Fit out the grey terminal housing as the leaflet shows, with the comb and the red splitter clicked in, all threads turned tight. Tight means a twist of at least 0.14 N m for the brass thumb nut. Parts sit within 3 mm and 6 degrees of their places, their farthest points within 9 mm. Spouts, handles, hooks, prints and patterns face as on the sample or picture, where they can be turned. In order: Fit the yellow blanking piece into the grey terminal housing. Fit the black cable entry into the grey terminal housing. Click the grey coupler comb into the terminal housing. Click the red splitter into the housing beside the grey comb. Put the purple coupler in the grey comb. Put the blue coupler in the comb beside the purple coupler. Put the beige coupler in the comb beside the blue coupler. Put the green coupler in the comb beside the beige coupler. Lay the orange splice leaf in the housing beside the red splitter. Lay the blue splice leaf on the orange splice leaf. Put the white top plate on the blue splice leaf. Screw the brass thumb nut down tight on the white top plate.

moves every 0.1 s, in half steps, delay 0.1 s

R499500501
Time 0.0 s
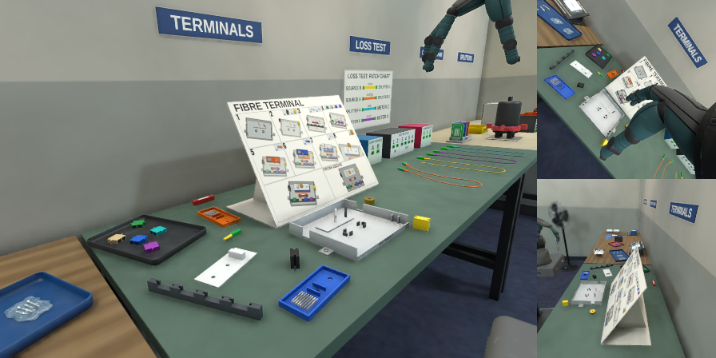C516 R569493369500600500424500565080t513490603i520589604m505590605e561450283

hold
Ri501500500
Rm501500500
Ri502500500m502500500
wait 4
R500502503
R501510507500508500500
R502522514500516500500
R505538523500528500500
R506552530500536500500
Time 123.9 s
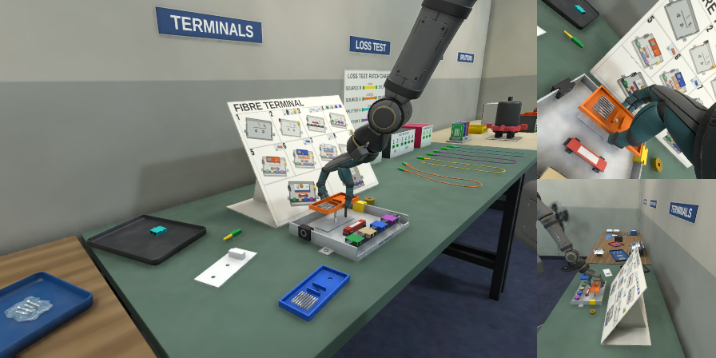C516 R533559415499600501435499576046t511508604i520567605m505568605e577448361

R500502500500500500500t502518498
hold
hold
R500500500
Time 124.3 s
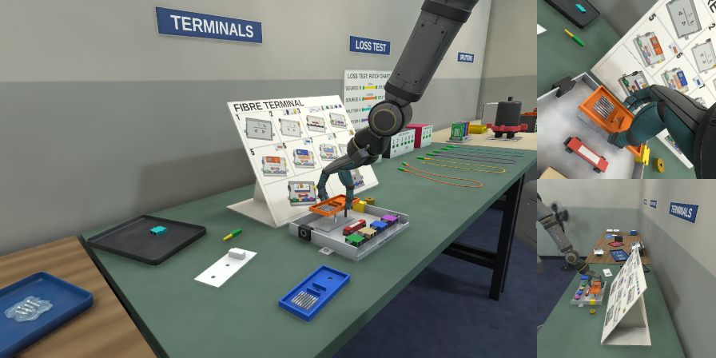C516 R533560415499600501434499575046t512508604i520567605m505568605e577448361

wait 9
R499500499501502499500
R500502497
R500504497
R499506499
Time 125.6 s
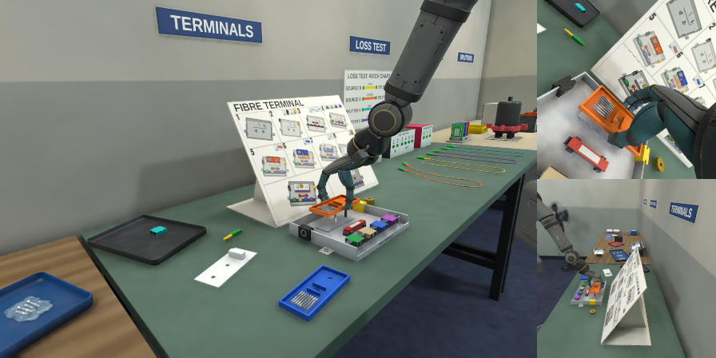C516 R533560415499600501435499576046t512508604i520567605m505568605e576448361

R499510499
R499514499t503518498
R500516500
R500516500
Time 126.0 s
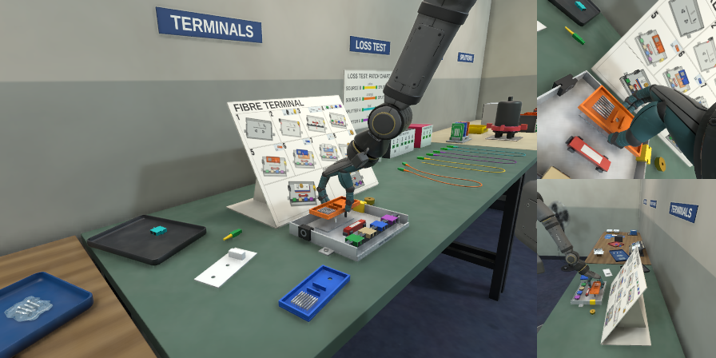C516 R533562415499600501435498576046t512508604i520567605m505568605e575449361

R500516500
R500514500
R500516500
R500516500
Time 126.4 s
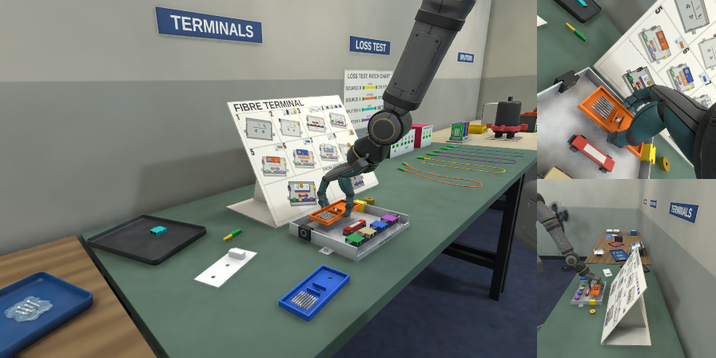C516 R533564415499600501435498576046t513508605i520567605m505567605e574451362

R499516499
R499514499
R499516499
R500516500
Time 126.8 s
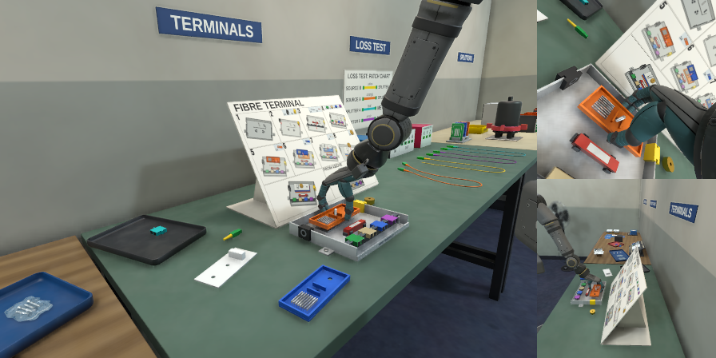C516 R533567415499600501435498576046t513508605i520567605m505567605e573452363

R500516500
R500516500t500518498m500492498
R499500501
hold
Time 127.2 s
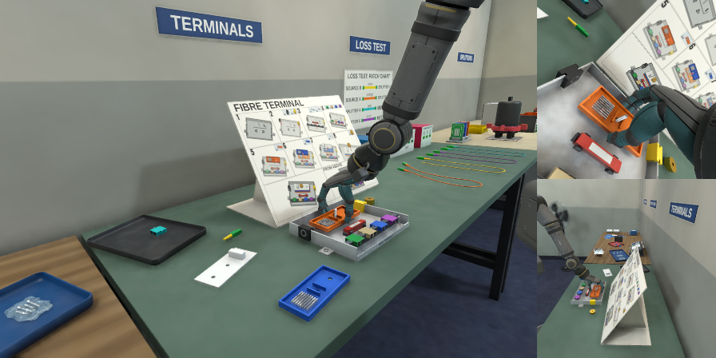C516 R533568415498600503435497576046t513508605i520567605m505567605e572454363

R497498500
hold
hold
hold
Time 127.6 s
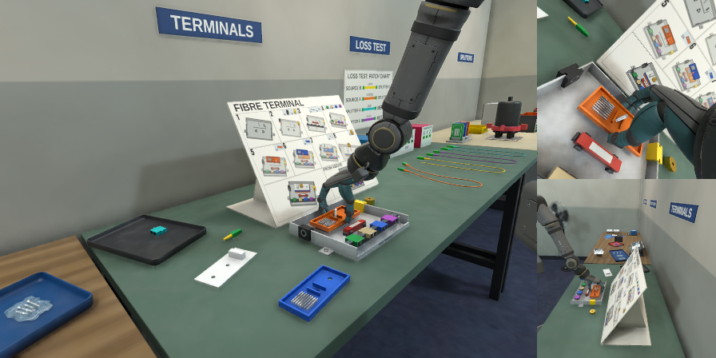C516 R533568415499600502435498576046t512508604i520567605m505567605e573453363

R499502501
R500506503
hold
R497506503
R497506500
R496506498
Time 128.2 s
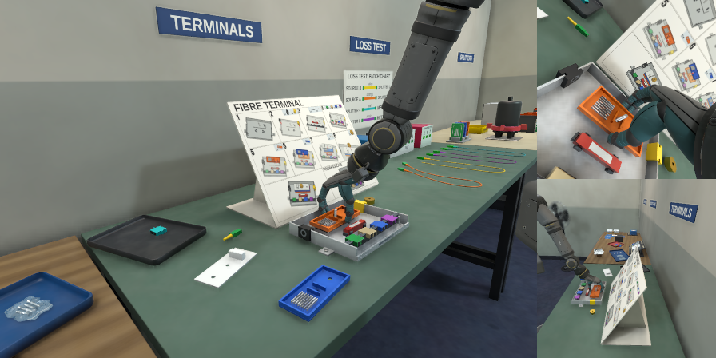C516 R533568415499600502435498576046t512508605i520566605m505566605e573453363

R499506499
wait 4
R499508501497500497500
R499512501
R499514501496500496500
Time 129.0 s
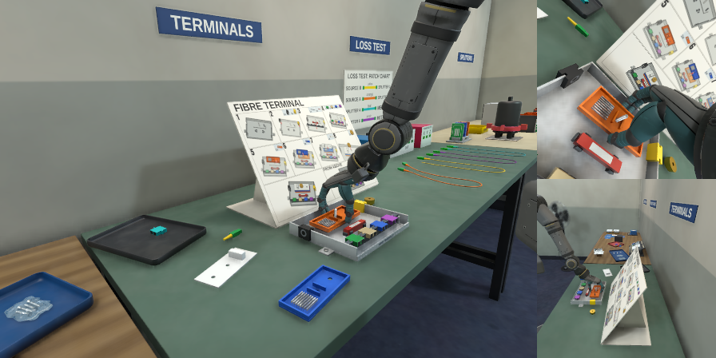C516 R533568415499600502435497576046t512508605i520566605m505566605e572453363

hold
R499502501500500500500
R499500501499500499500
Rt502519498i498492499m500494499
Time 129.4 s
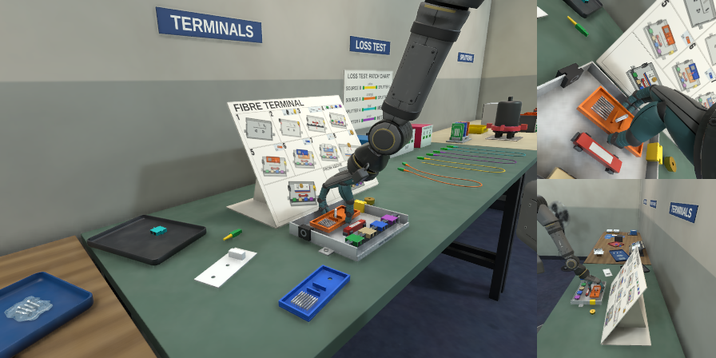C516 R533568415498600503435497576046t512508605i520566605m505566605e572454363

hold
hold
hold
R499500501
R500490500
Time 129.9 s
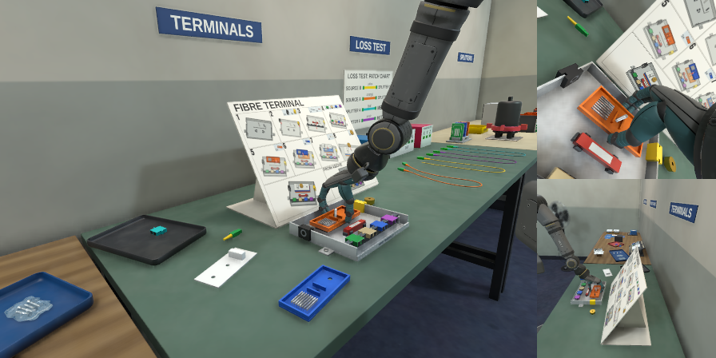C516 R533568415499600502435498576046t512508605i519566605m505566605e572453363

R500478500496500498500
R500466500
R500460500
R500462500
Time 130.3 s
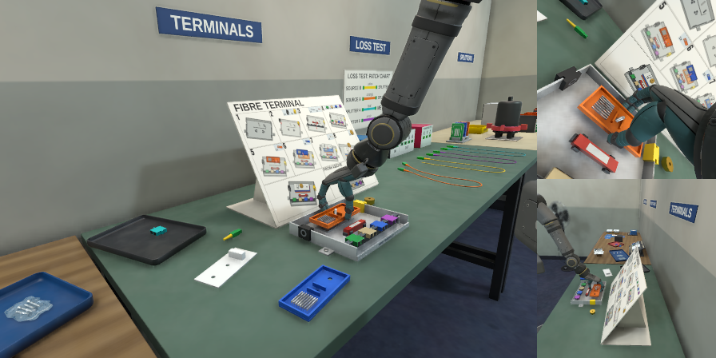C516 R533566415499600501435499576046t512508605i519567605m505567605e574452362

R499468499499500499500
hold
hold
R500496500
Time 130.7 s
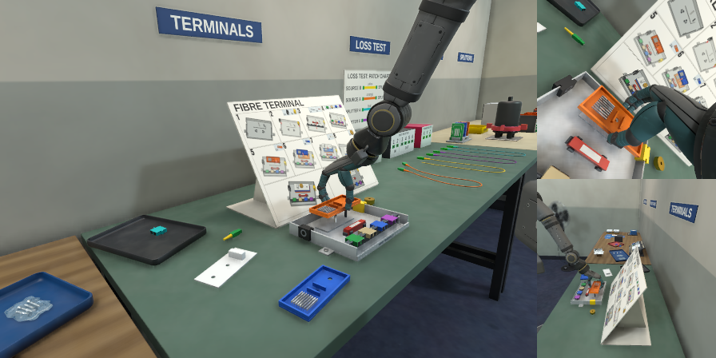C516 R533560415500600500435500576046t512508605i519567605m505567605e576448361

hold
R500498500
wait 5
R500502500500498500500
R499504501500498503500
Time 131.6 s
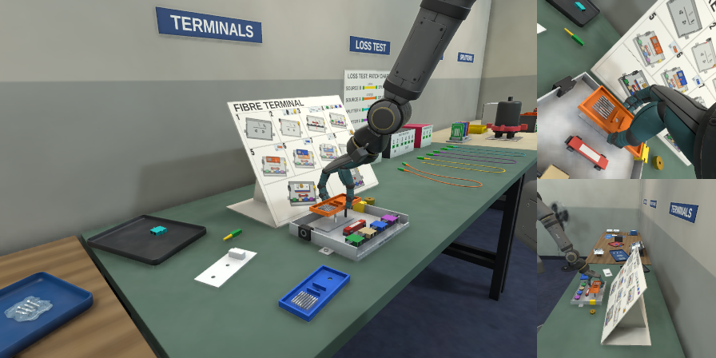C516 R533560415500600500435500576046t512508605i519567605m505567605e577448360

R499506501498496504500
R499506501
R500508500
R500512500
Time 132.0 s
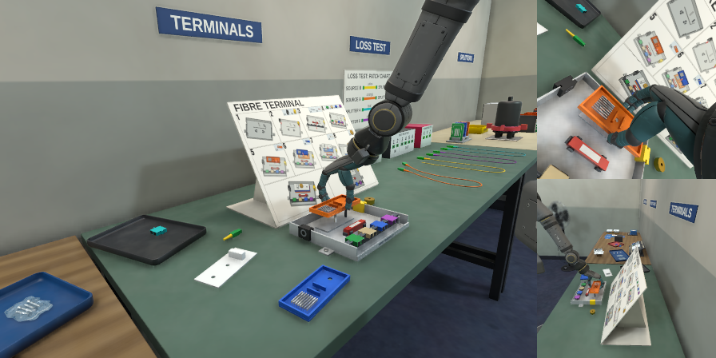C516 R533561415499600500434499575046t512508605i519567605m505567605e578449362

R500514500
R500516500
R500514500
R499516499
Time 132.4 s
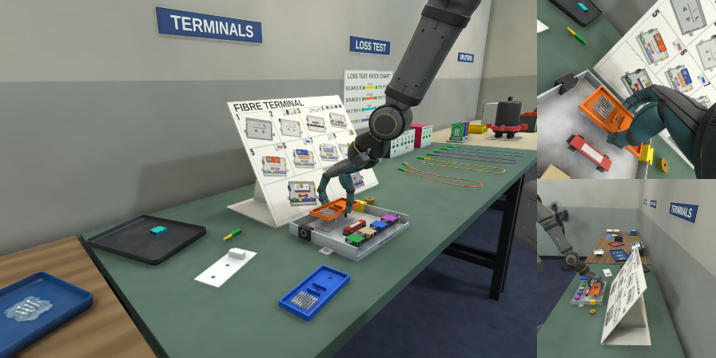C516 R533563415498600499434499575046t512508605i519567605m505567605e578450363

R500516500
R500516500t500518497i500491499
R500514500
R500516500
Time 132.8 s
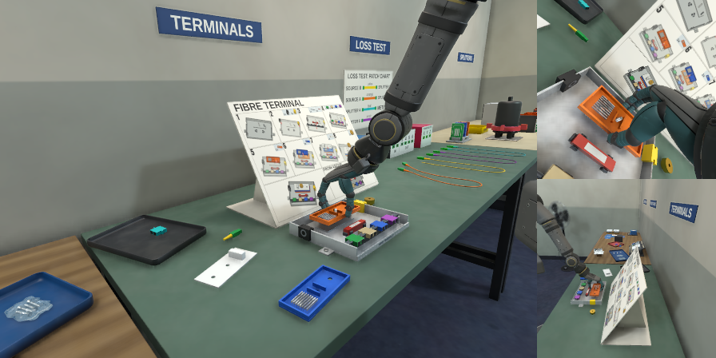C516 R533565415498600499434499575046t512508605i519567605m505567605e577452364

R499516499
R499516499
R497514500
R499516501
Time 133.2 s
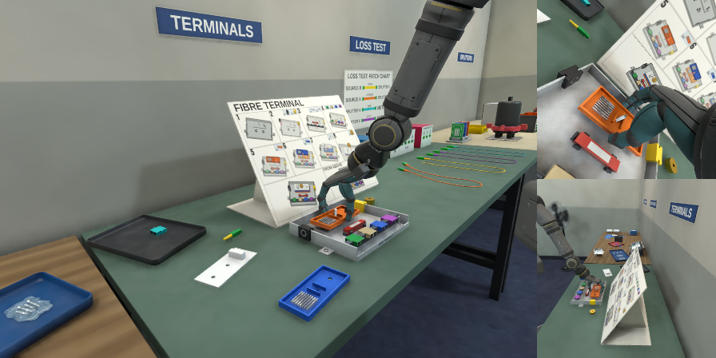C516 R533568415498600499434499575046t511508604i520567605m505567605e576453365

R499500501500500500500
hold
Rt502519498
hold
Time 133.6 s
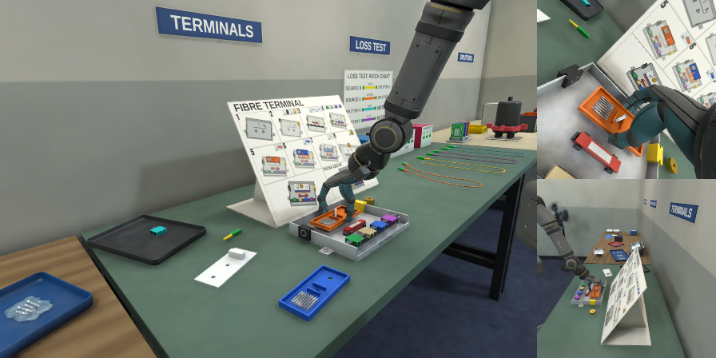C516 R533568415498600500434498575046t511508604i520566605m505567605e575454365

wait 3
R500504500499500499500
R501506501
R499508501
hold
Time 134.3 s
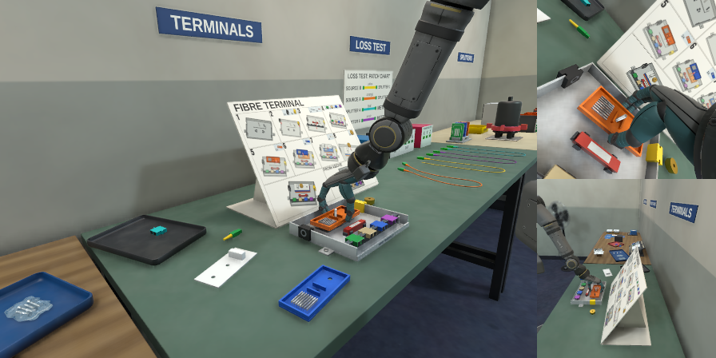C516 R533568415498600500434499575046t512508604i520566605m506567605e576453365

R496506498
hold
R499506499
R501506499
R500506500
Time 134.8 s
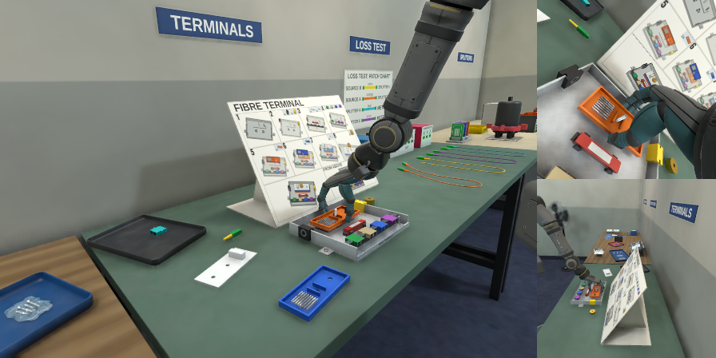C516 R533568415498600500434498575046t512508604i520566605m505567605e575454364

hold
Rt503519498
hold
hold
R499508501
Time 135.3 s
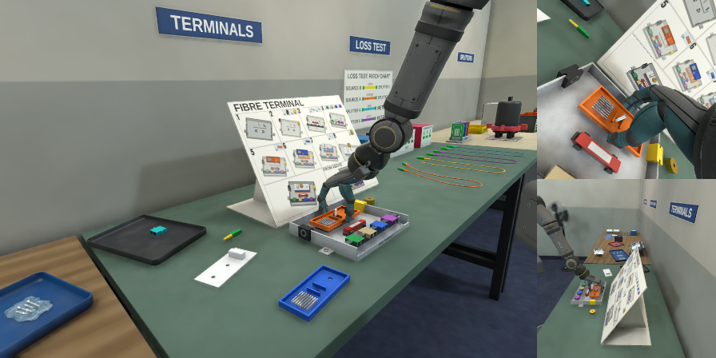C516 R533568415498600500434498575046t513508604i520567605m505567605e575454365

R499514501497502497500
R497516500
R499516499
R499500501500500500500
R499500501497500500500
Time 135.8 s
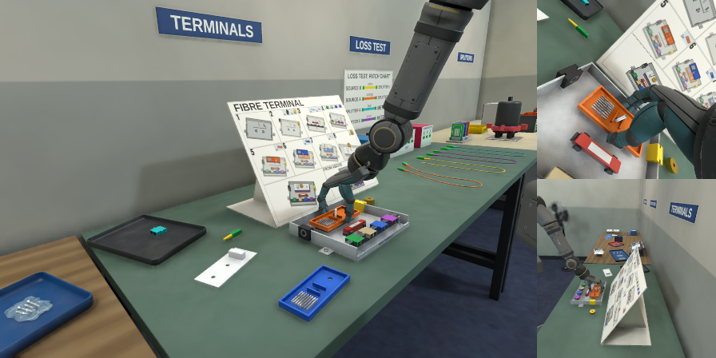C516 R533568415498600501434498575046t513508604i520566605m506566605e574454364

R499500501t500519498
hold
hold
R499502501499500499500
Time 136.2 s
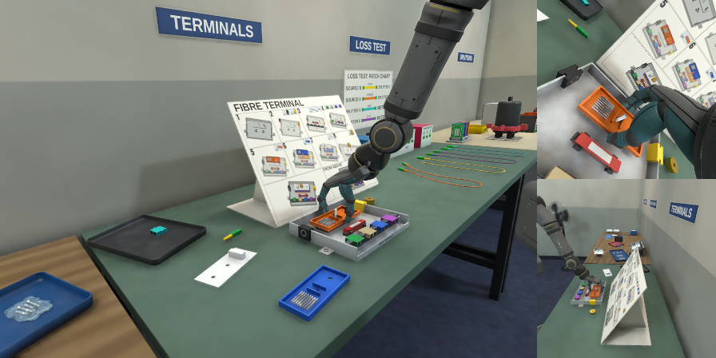C516 R533568415497600501434498575046t513508604i520566605m506566605e575454364

R499500501
R500490500497498497500
R500478500
R499466499
R499460499499500499500
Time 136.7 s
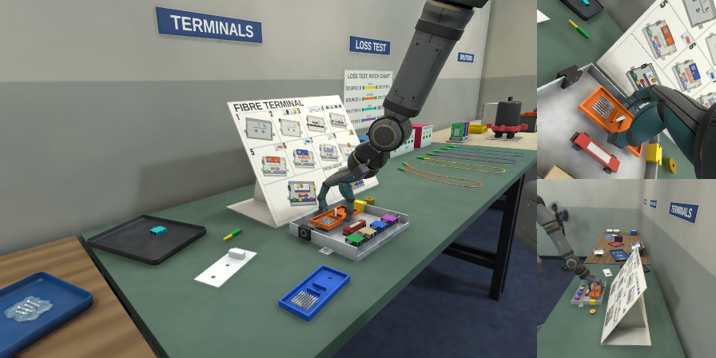C516 R533567415498600500434499575046t512508604i520567605m505567605e576453364

R499464499
R499468501499500499500
hold
R500488500499500499500
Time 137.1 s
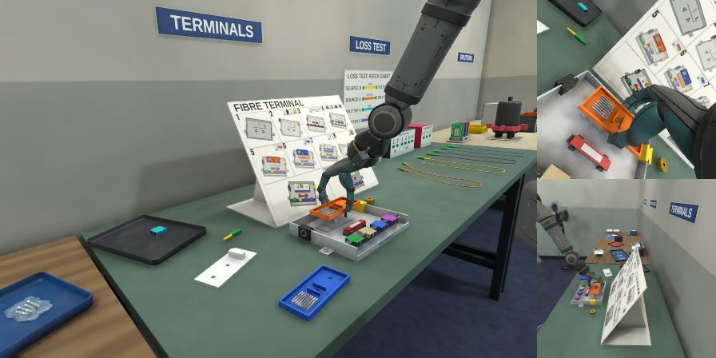C516 R533561415499600499434500575046t512508604i520567606m505567605e578449362

hold
hold
hold
hold
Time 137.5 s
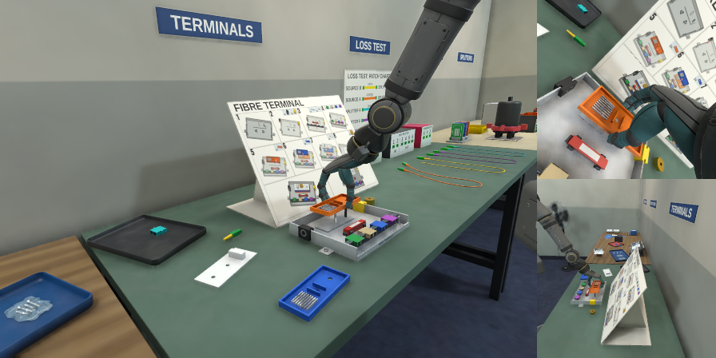C516 R533560415500600498434501575046t512508604i520567606m505567605e579448362

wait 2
R497502500501502501500
R497504500503502503500
R497506500503504503500
R500508500
R500508500
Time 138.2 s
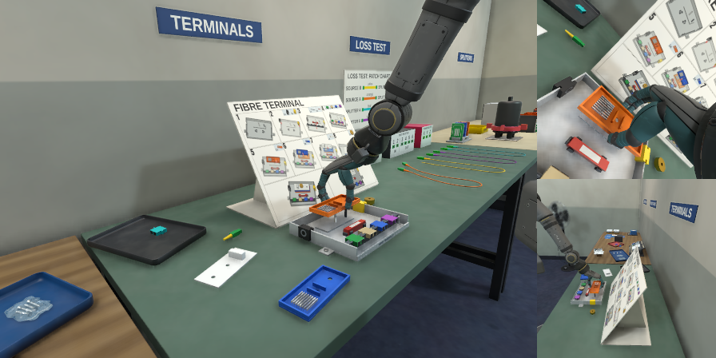C516 R533560415498600499435499576046t512508604i520567606m505567605e578448362

R500512500
R500514500
R500516500
R500516500
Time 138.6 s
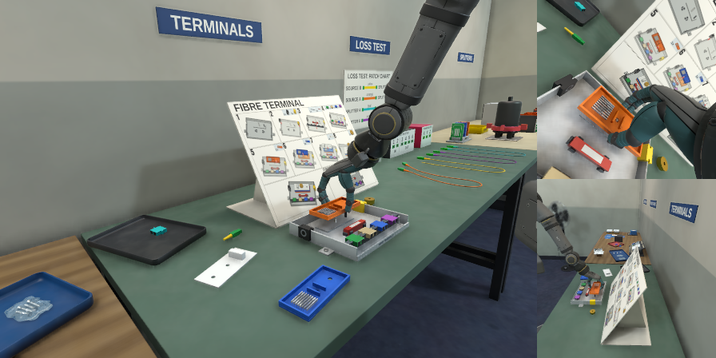C516 R533562415498600500435499576046t512508604i520567606m505567605e577449362

R500514500
R499514499
R499516499
R500516500
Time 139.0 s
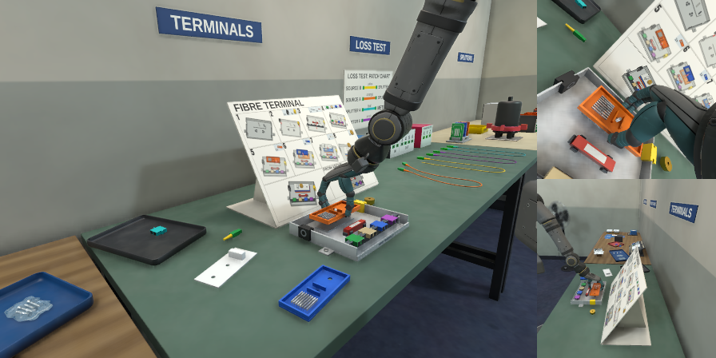C516 R533565415498600500435499576046t512508604i520567606m505567605e576451363

R500516500
R500516500
R499516499
R497516500t502518498m499492499
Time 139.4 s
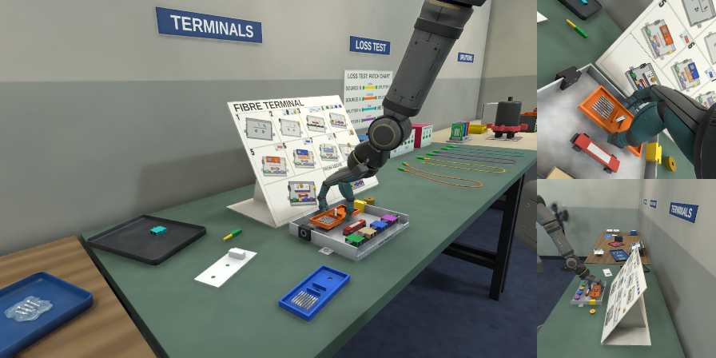C516 R533567415498600500435499576046t512508604i520567606m505567605e575453364

R499514501
R499500501500500500500
hold
hold
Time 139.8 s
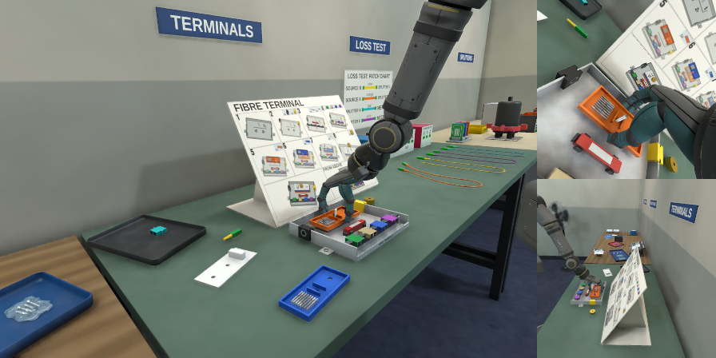C516 R533568415497600501435498576046t513508604i520567606m505567605e574454364

R500500500
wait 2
R501504501
R501506501
hold
R499506501
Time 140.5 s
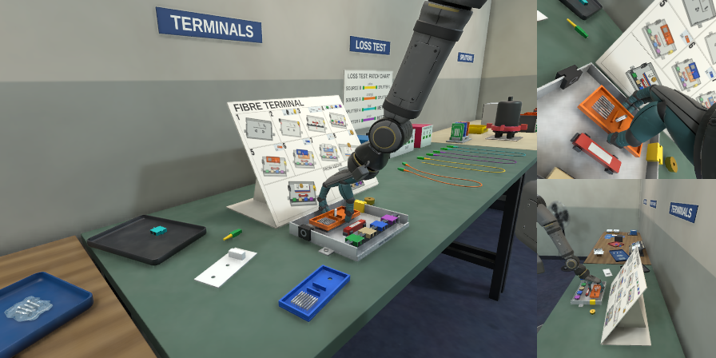C516 R533568415497600501435498576046t513508604i520567606m505567605e574453364

R497506500
R497506497
R500506497
hold
R501506499
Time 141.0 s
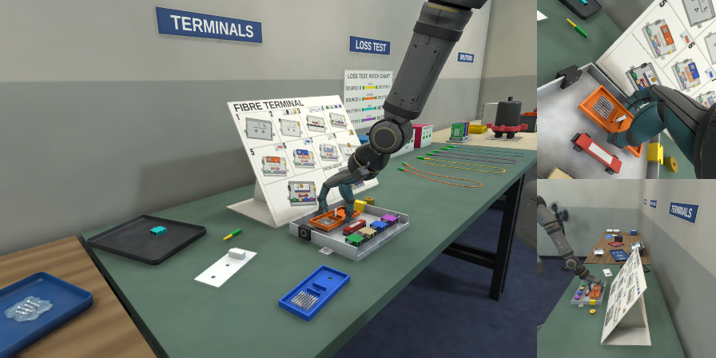C516 R533568415497600501435497576046t513508604i520567606m505567605e574453364

R500506500
hold
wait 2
R500510500
R500514500496500498500
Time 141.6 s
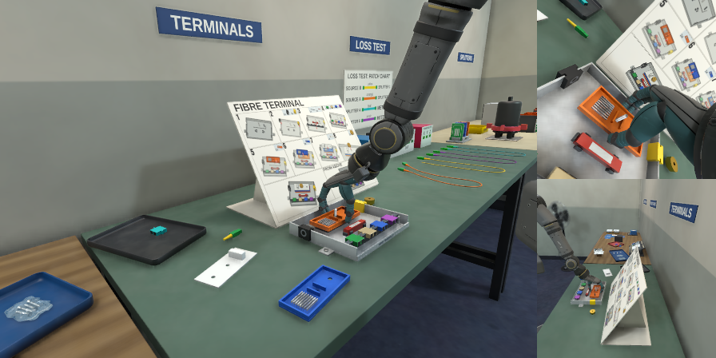C516 R533568415497600501435497576046t512508604i520567606m505567605e574454364

R500516500
hold
hold
R499500501499500499500
